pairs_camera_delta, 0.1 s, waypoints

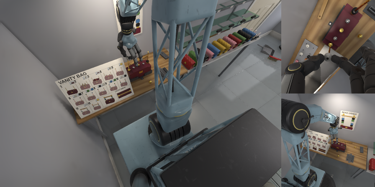R -92 -264 804, -7 47 88, 86 48 -19, 16, tips 0 -22 175, 30 94 177, 0 18 177, -30 94 176. Camera 799, 0 -51 -86

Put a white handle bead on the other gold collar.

position x=+1 y=+4 z=+6 rotation rx=+0.1 ry=-0.1 rz=-0.1 grip=-14 thumb thumb_x=+0 thumb_y=+13 thumb_z=-5 index index_x=+0 index_y=+0 index_z=+0 middle middle_x=+0 middle_y=-19 middle_z=-8 ring ring_x=+0 ring_y=+0 ring_z=+0
